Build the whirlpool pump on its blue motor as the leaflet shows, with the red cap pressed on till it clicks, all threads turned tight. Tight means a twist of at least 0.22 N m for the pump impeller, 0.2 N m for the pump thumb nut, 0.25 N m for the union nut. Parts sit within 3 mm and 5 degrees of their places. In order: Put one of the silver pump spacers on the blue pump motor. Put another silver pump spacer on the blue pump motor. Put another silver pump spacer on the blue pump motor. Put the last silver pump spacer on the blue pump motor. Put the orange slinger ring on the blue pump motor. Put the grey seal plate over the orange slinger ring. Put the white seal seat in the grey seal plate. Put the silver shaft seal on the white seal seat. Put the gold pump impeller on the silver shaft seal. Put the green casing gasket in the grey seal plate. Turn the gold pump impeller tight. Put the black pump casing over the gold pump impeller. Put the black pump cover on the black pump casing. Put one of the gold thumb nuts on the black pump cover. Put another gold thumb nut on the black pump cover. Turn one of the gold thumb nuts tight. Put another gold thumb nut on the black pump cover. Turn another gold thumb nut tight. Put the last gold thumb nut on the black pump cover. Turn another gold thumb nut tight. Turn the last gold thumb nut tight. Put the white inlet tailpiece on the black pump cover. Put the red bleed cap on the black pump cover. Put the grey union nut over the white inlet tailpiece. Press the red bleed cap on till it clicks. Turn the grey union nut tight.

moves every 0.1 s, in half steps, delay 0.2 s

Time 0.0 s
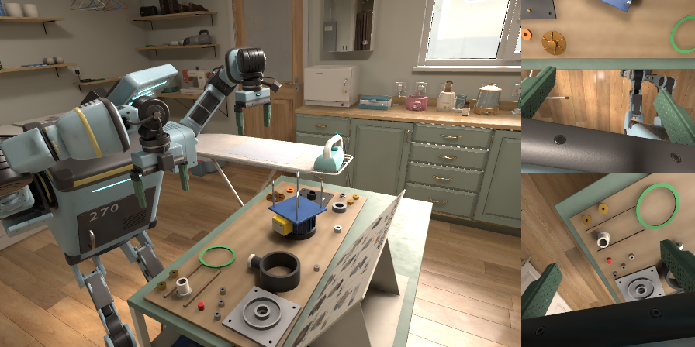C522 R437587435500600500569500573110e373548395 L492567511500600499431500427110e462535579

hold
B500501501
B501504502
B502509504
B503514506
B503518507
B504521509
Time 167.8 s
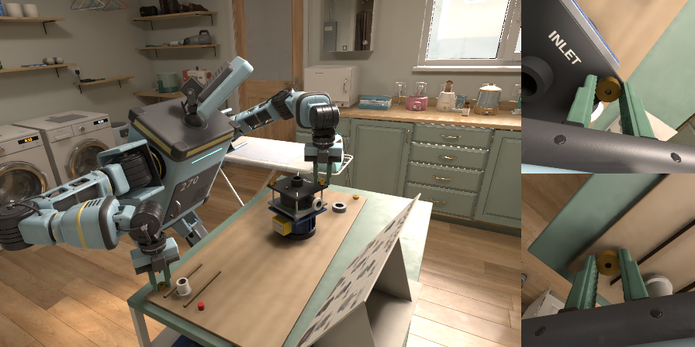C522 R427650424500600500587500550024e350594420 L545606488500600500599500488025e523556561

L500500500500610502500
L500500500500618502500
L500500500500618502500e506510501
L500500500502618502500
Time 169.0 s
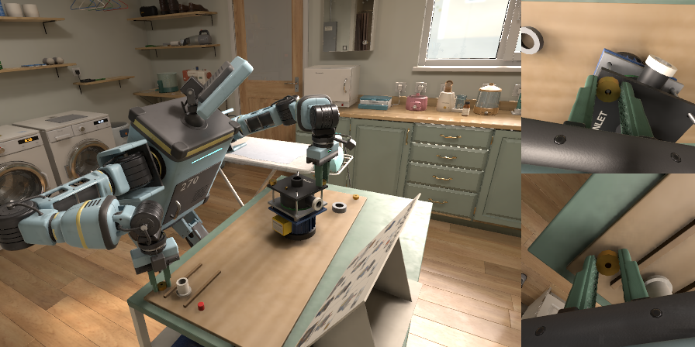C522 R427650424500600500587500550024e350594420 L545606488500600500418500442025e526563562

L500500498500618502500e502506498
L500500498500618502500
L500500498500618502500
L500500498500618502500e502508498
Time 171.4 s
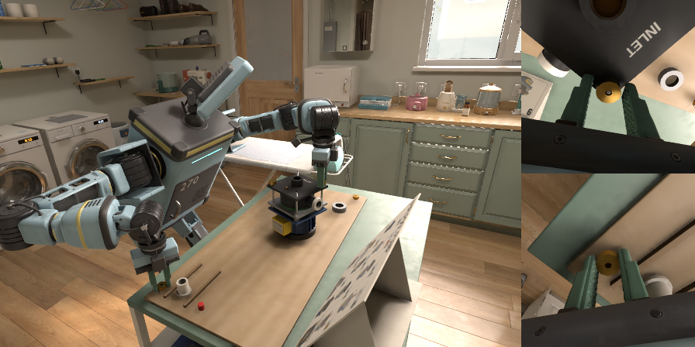C522 R427650424500600500587500550024e350594420 L545607488500600500514500599034e528568562

L500500498500388498500
L500500500500388498500e498494498
L500500500500386500500
L500500502498384500500e499488506
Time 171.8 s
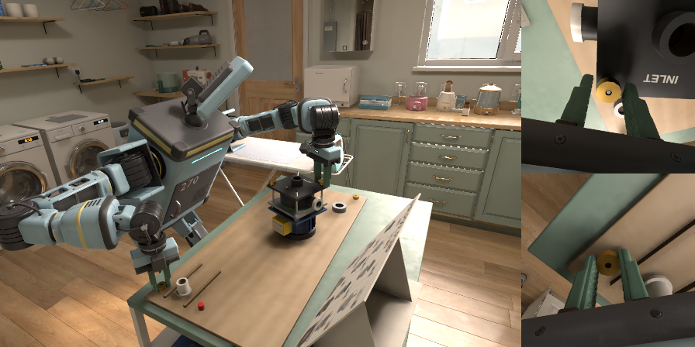C522 R427650424500600500587500550024e350594420 L545607488500600500435500576034e527567561

L500500500498382498500
L500498500500382498500
L498500500500382500500e496488496
L500500500500382500500
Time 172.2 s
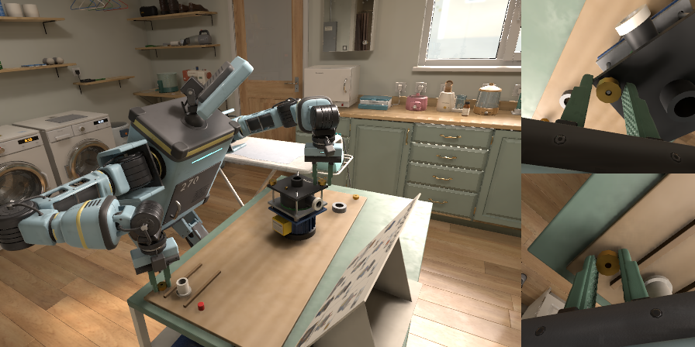C522 R427650424500600500587500550024e350594420 L545607488500600500400500497034e527565562

L500500500498382498500
L500502500500382498500e494488503
L502500502500382500500
L500498500498382498500
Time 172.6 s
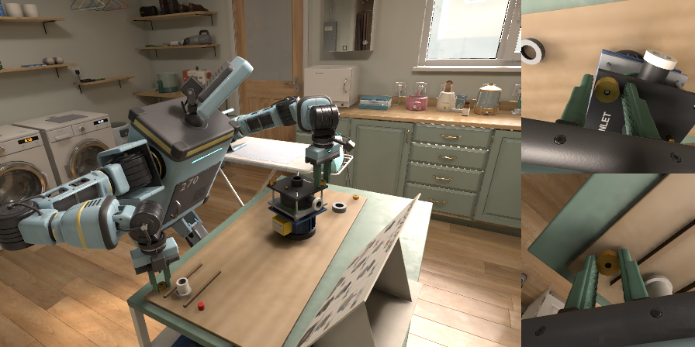C522 R427650424500600500587500550024e350594420 L545607488500600500440500420034e526562562

L500500500498382498500e496486500
L500500500500382500500
L500500500500384500500e492486499
L500500500500384498500
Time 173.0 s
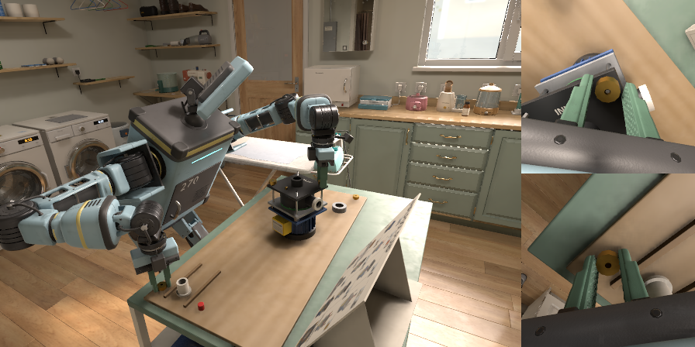C522 R427650424500600500587500550024e350594420 L545607488500600500526500403034e525560562

L500498500500382498500
L500500500498382498500e492484501
L500500500498410498477
L500500500500458500500
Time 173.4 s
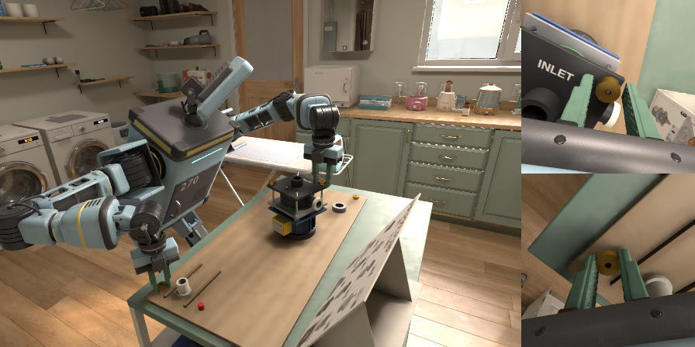C522 R427650424500600500587500550024e350594420 L545607488500600500592500460034e523557562

L500500500500516500500
L500500500500570500500
L500500500500600502500e506510499
L500500500500610502500
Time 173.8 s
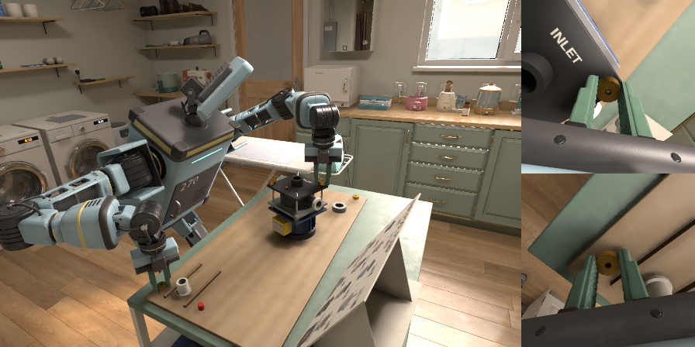C522 R427650424500600500587500550024e350594420 L545607488500600500596500473023e524557562

L500500500502610502500
L500500500502610502500e504510498
L500500500502610502500
L500500500502610502500
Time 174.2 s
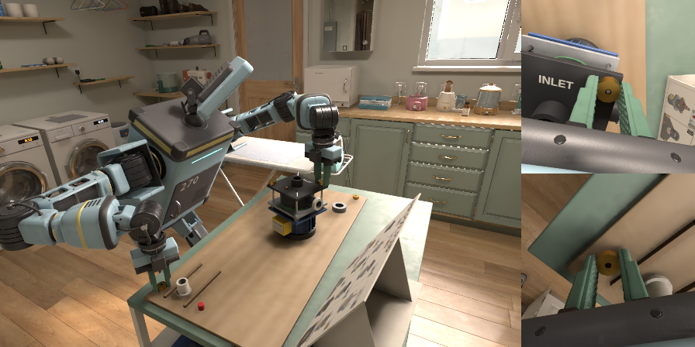C522 R427650424500600500587500550024e350594420 L545607488500600500546500411023e525559562

L500500500502610502500e504512498
L500500500502610502500
L500500500502610502500
L500502498502610502500e500508496
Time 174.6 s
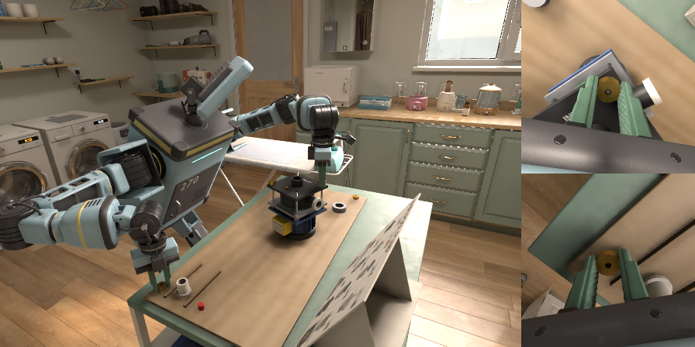C522 R427650424500600500587500550024e350594420 L545607488500600500464500407023e526562562

L500502498502610502500
L500502498502610502500
L500502498502610502500e500508500
L500502498500612502500
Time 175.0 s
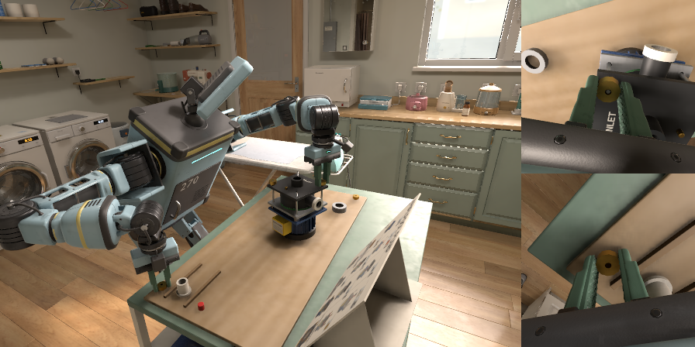C522 R427650424500600500587500550024e350594420 L545607488500600500407500464023e527565562

L500502498500612502500
L500502498500612502500e502508500
L500502498500586502500
L500502498500542500500
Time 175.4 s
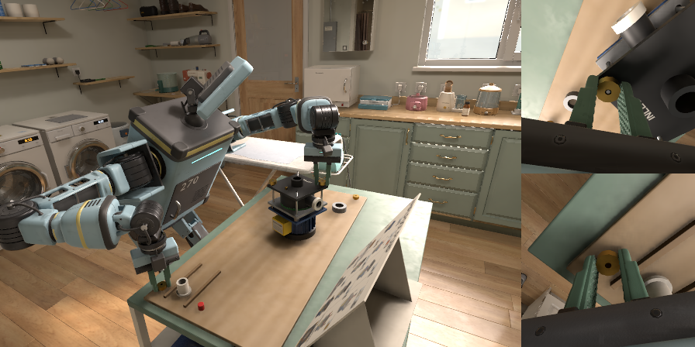C522 R427650424500600500587500550024e350594420 L545607488500600500411500545023e527566562

hold
hold
L500502498500502500511
hold
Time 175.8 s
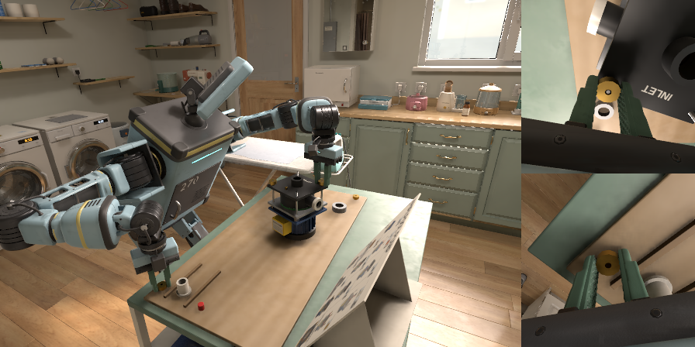C522 R427650424500600500587500550024e350594420 L545607488500600500427500568023e528566562

hold
hold
R500496500500498500500 L500496502
R500476500500494500500 L500478502500496500500
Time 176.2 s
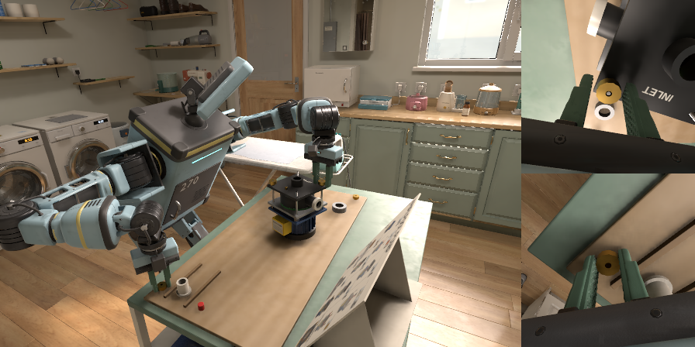C522 R427650424500600500587500550024e350594420 L545607488500600500428500569034e527567562

R504452502500482500500 L502460504500492500500
R521440510500454500500 L509466513500490500500
R540438520500426500500 L521484524500486500500
R561446528500412500500 L537512542500478500500
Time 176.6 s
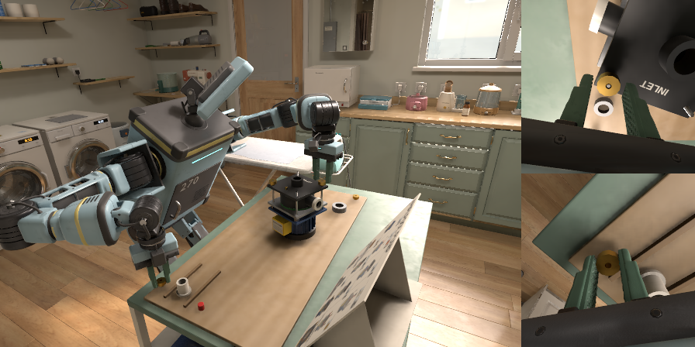C522 R428643425500600500580500560024e353593418 L545601489500600500425500566034e527564562

R574458532500408500500e585456465 L548538557500470500503e532512557
R578462536500408500500e591450470 L557554568500464500500e535518567
R576460536500408500500e592450478 L562560574500460500500e534526571
R574462536500408500500e591456484 L562562578500460500500e530532571
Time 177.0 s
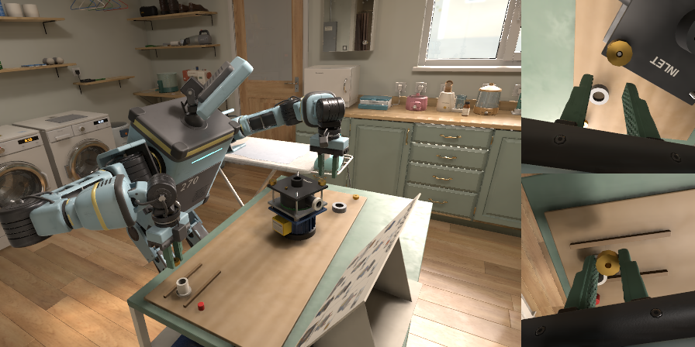C522 R442632431500600500526500597024e370584411 L554606499500600500414500551037e533566573

R576462536500408500500e592458492 L562560576500460500500e525530566
R576462536500408500500e590460499 L562560576500460500500e521530562
R576462534502408500500 L562560576500460500503e516530557
R576462534502408500500 L564562578500460500500e512532555
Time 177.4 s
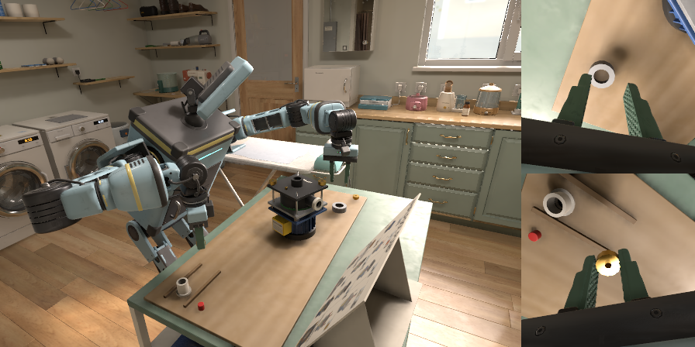C522 R458623439499600500456500590024e391574409 L567619516500600500402500522037e538573588

R576462536500406498500 L562560576500462500500e509532549
R576462536500406498500 L560556572500464500500e506524542
R576462534500408500500 L553550567500466498500
R576462534500408500500 L541538550502474498500
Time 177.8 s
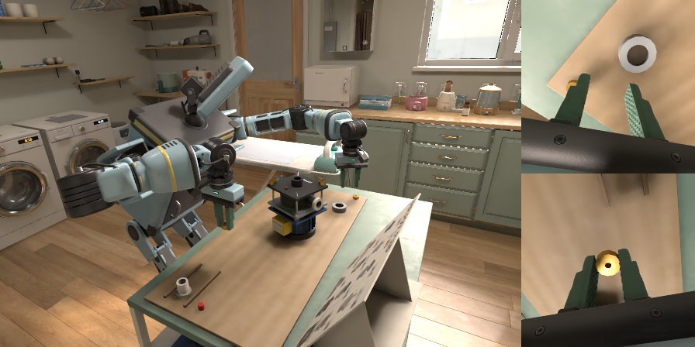C522 R475615447500600500408500540024e410568413 L581633533500600500400500492040e540580599

R576462536500406498500e580486532 L527526531502482500500
R576462534500406498500e578484538 L514514515500490500500
R576462534500408500500e577488542
R576462536500408500500e575490546
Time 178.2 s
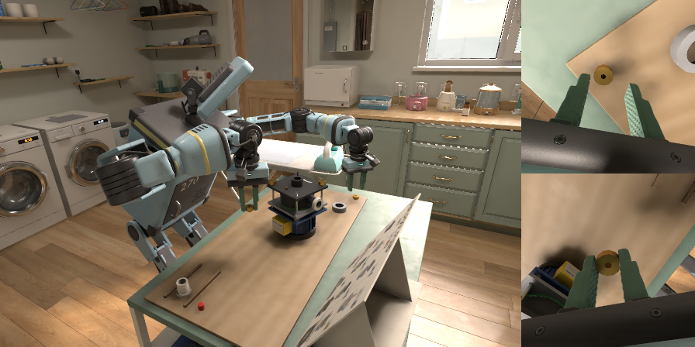C522 R492606455500600500405500470024e428565420 L589640543500600500403500474040e540583602

R576462536500406500500e570490551
R576462534500406498500e570490557
R574464534500410498500e567492561
R566476531500420500500e554494559
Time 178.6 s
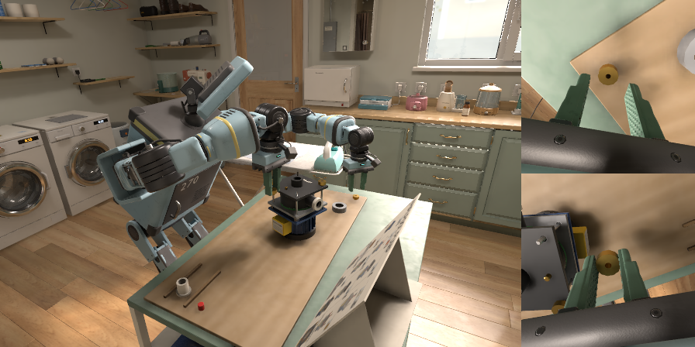C522 R509598463499600500448500415024e445563432 L589641543500600500404500473040e540583602

R553494525500434500500e543502548
R532514515500448498500e524512522
R515530506500462498500e508518501
R504524502502480500500
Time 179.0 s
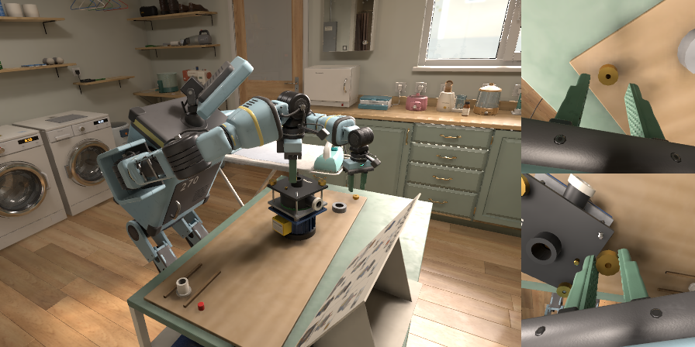C522 R522594470499600500501500400024e455563442 L590641543500600500404500474040e540583602

hold
hold
hold
R500514500 L500520502
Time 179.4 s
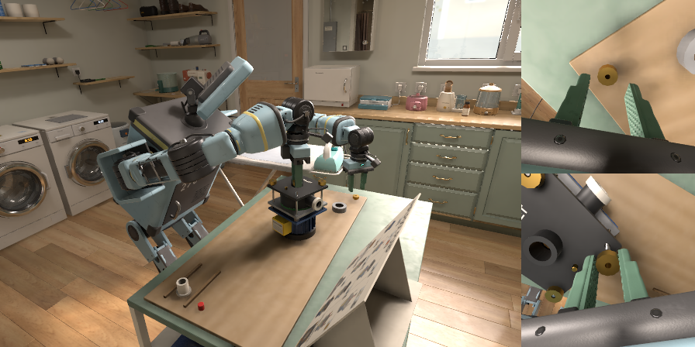C522 R523598470500600501514501401024e455565442 L589641543500600500404500474040e540583602

R500528500 L500540502
R500530500498500500500 L500544500
R500522500 L500534500500502500471
R498520500 L500518500
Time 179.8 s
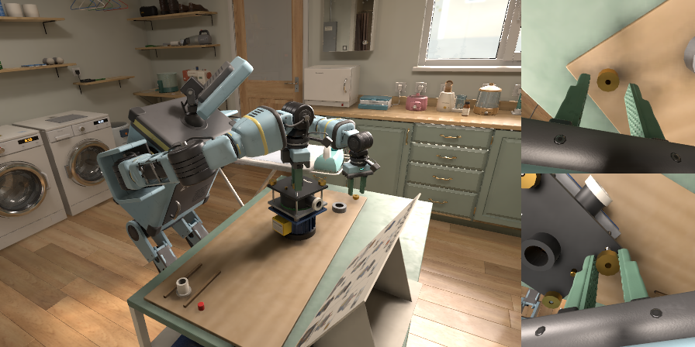C522 R523602470500600500514500401024e455567441 L590647543500600500404500474040e541586602

R498518498 L500504500
R500512498
L500500500
hold
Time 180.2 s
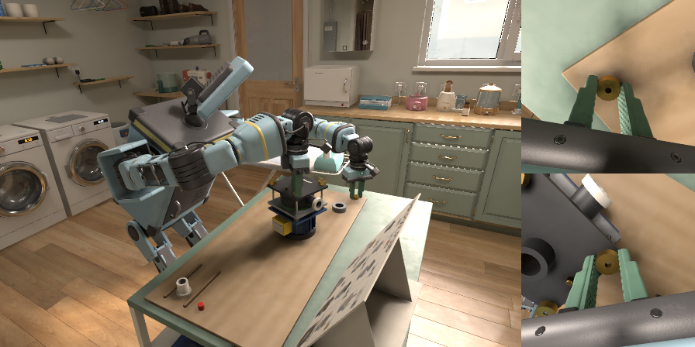C522 R523606470500600500514500401023e455569440 L589649543500600500403500474024e541587602

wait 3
R500504500500548498500e494492497
R500504500500598498500
R500504500500614500500
R500504500500616500500e498488502
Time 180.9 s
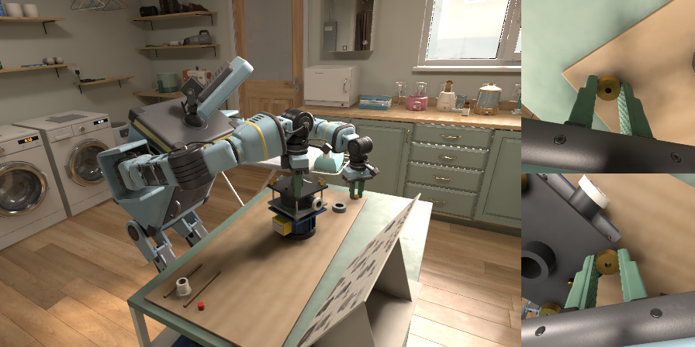C522 R523606470500600500489500401023e455568439 L589649543500600500403500474024e541587602

R500504500500616500500
R500504498500616500500e498488502
R500504498500616500500
R500504498500616500500e496486502
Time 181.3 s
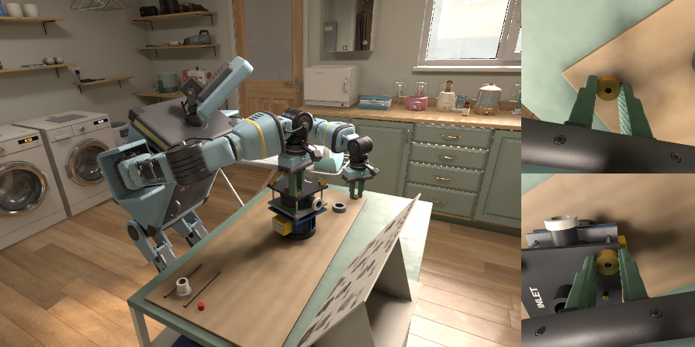C522 R523606470500600500417500444023e454565440 L589649543500600500403500474024e541587602

R500504498500616500500
R500504498500616500500e498486504
R500504498500616500500
R500504498500616500500e494486503
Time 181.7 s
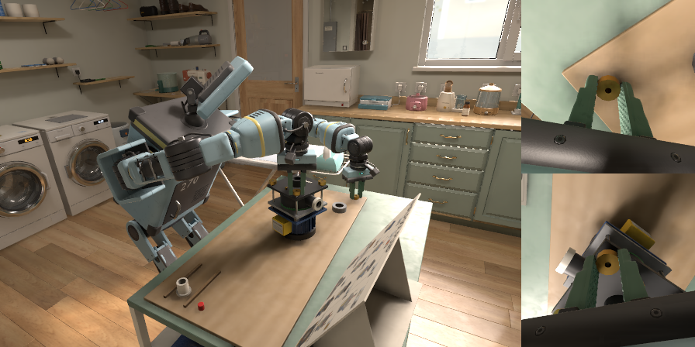C522 R523606470500600500404500528023e453562441 L589650543500600500403500474024e541587602

R500504498500616500500
R500504498500616500500e496486504
R500504498500616500500
R500504498500618500500e495480507
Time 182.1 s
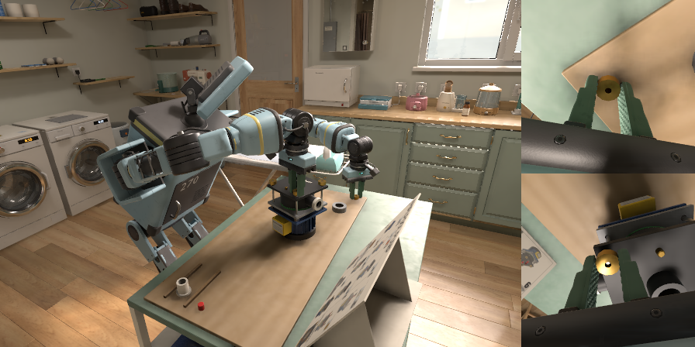C522 R523606470500600500459500591023e452559442 L589650543500600500403500474024e541587602

R500504498500616500500
R500504500500616500500
R500502500500616500500e497480510
R500502500500616500500
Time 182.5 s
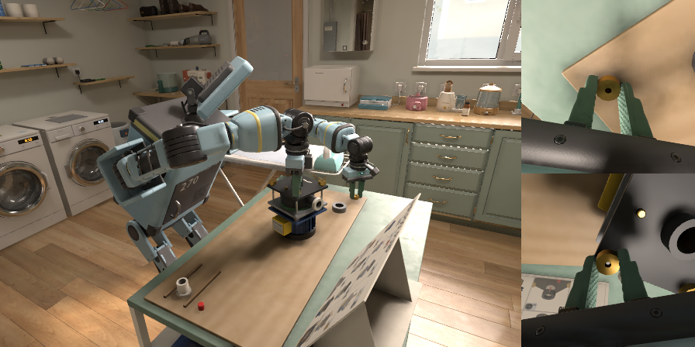C522 R523606470500600500544500590023e452556443 L589649543500600500403500474024e541587602

R500502500498616500500e495478513
R500502500500616500500
R500502500500616500500e495478515
R500502500498614500500
